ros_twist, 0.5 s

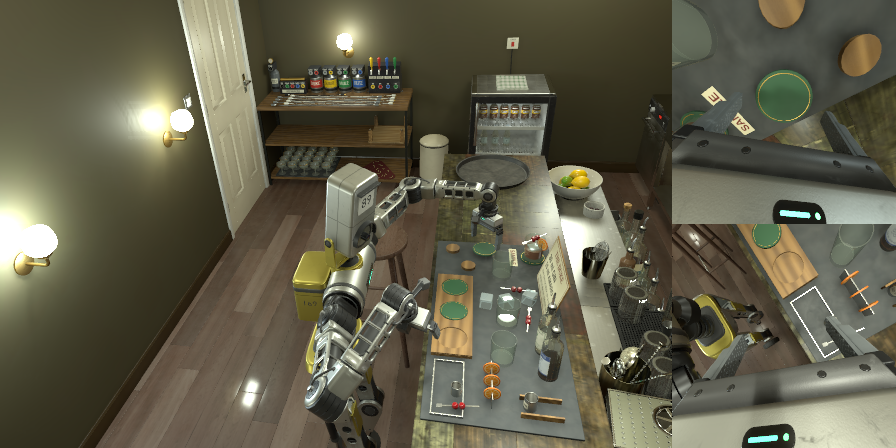R 276 -233 223, 18 47 -87, 93 -36 0, 110. L 485 433 66, 0 0 -100, -70 72 0, 110. Base. Camera 361 -1300 1249, -22 82 -54, 98 20 -8

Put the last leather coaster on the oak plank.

right_twist: {linear: {x: 0.000, y: 0.000, z: 0.000}, angular: {x: 0.00, y: 0.00, z: 0.00}}
right_gripper: {position: 0.110}
left_twist: {linear: {x: 0.000, y: 0.000, z: -0.059}, angular: {x: 0.00, y: 0.00, z: 0.00}}
left_gripper: {position: 0.110}
cmd_vel: {linear: {x: 0.000, y: 0.000}, angular: {z: 0.000}}
